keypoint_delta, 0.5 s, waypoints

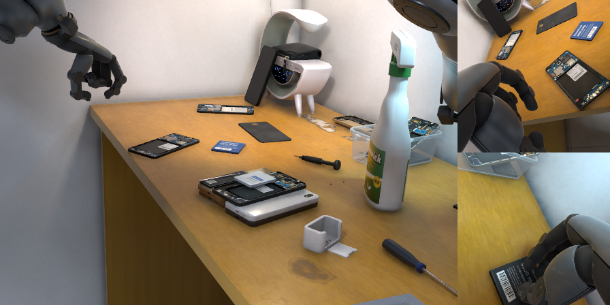R 423 351 859, 3 100 3, 41 -4 91, 15, tips 17 31 124, 25 63 125, 6 63 125, -13 40 66. L -241 276 1089, 0 100 0, -66 0 -75, 14, tips 17 -25 108, 26 -68 109, 6 -44 75, -13 -41 67. Base. Camera 377, 1 32 95, 100 -4 0

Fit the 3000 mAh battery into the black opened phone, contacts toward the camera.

R500504501499501495502501503t500500500i500500500m500501501r500500500 Lt499501500i500500500m500500500r500500499 B500500500
